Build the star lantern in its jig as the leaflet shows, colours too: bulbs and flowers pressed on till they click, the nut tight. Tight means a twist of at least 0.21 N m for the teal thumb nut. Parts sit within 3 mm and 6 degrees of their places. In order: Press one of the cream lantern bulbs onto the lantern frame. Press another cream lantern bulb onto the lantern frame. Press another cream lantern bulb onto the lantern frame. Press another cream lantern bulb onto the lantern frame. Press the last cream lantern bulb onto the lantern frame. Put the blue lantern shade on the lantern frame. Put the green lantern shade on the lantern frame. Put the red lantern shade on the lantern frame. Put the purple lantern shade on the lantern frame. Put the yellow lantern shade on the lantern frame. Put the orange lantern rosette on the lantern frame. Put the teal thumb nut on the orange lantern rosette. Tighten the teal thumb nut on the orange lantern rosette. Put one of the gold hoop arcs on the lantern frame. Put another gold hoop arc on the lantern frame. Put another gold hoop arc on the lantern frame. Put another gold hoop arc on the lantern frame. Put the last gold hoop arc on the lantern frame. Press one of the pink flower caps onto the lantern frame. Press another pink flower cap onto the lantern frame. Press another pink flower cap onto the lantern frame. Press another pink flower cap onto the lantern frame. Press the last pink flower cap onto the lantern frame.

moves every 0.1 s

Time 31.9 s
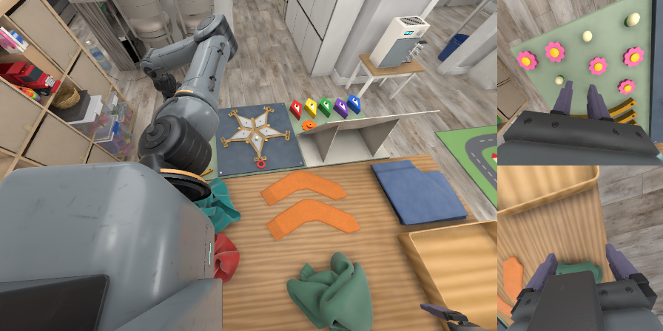C563 R619643201514599503505502400094e533626190 L415666399500600499592500462030e476564376 E586563

L471503508
L485501504
L495500502
hold
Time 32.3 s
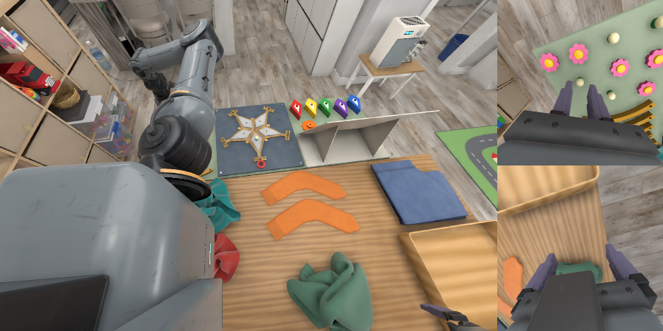C563 R620643201514599503505502400094e533626190 L406667401500600500592500462030e468566377 E586563

hold
L500507500
L500513500
L500517500
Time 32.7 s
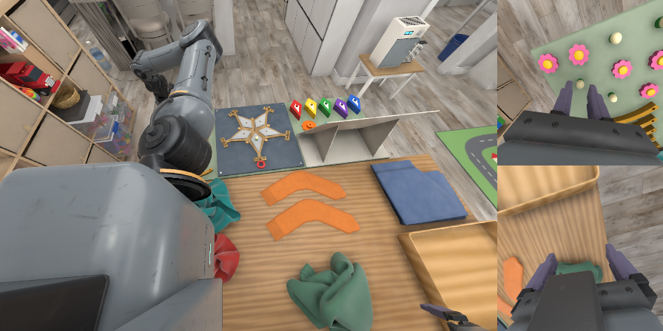C563 R619643201514599503505502400094e533626190 L406669401500600500592500462030e467567377 E586563

L500517500
L501514500
L501509500
L500504500
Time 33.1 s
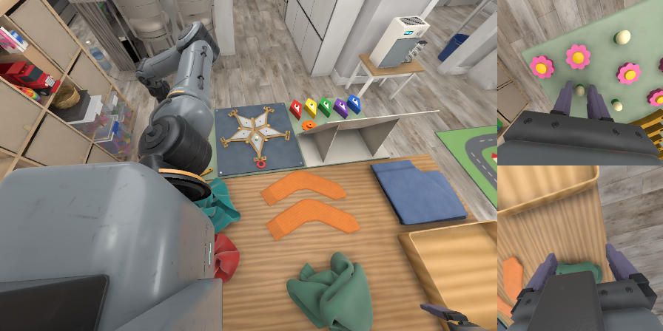C563 R620643201514599503505502400094e533626190 L406676401500600500592500462030e465568377 E586563

hold
hold
L500500500500500500470
hold
hold
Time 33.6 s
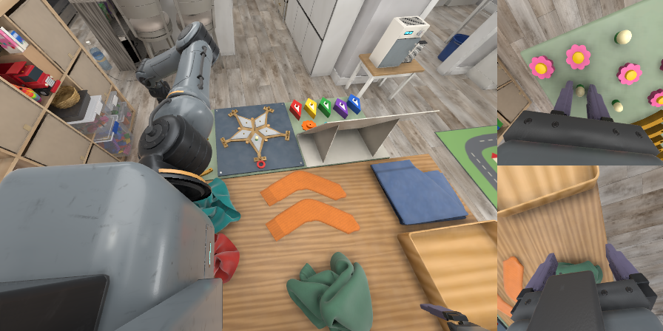C563 R619643201514599503505502400094e533626190 L406676401500600500592500462021e464568377 E586563

hold
hold
hold
hold
L500496500
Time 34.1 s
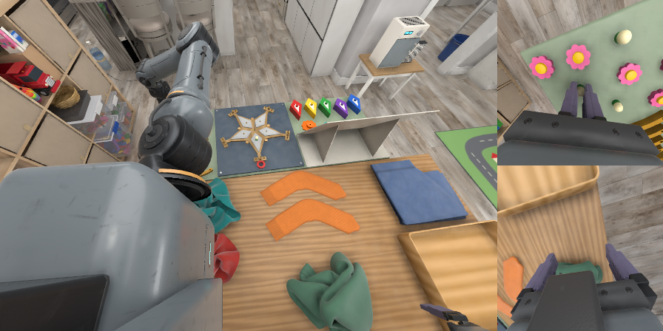C563 R619643201514599503505502400094e533626190 L406676401500600500592500462014e464568377 E586563

L503492500
L511484500
L522477500
L535475499
